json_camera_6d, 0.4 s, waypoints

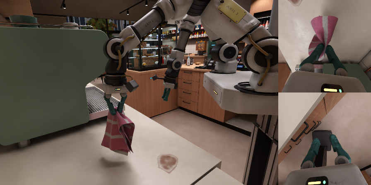R 149 28 836, -21 94 26, -6 -28 96, 26. L -76 59 477, -3 97 24, -90 8 -43, 3. Camera 364, -5 -96 -28
{"right": {"position": [0.149, 0.028, 0.836], "rotation": [-0.976, -0.185, -0.110, -0.056, -0.277, 0.959], "gripper": 0.026}, "left": {"position": [-0.076, 0.059, 0.477], "rotation": [0.434, 0.226, -0.872, -0.900, 0.080, -0.428], "gripper": 0.003}}

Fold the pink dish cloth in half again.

{"right": {"position": [0.148, 0.028, 0.836], "rotation": [-0.976, -0.186, -0.110, -0.055, -0.277, 0.959], "gripper": 0.026}, "left": {"position": [-0.081, 0.061, 0.474], "rotation": [0.134, 0.246, -0.960, -0.991, 0.014, -0.135], "gripper": 0.006}}
